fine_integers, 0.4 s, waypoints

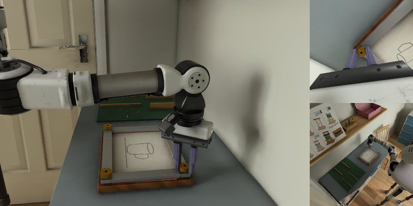R 778 -315 48, 1 0 -100, -82 57 -1, 25. Base. Camera 610 -831 402, 16 93 -34, 99 -16 2
77756,-31472,4826,-14556,27752,-26,2521,0,0,0

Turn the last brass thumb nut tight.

77778,-31474,4847,-9876,29751,86,3842,-17,17,0
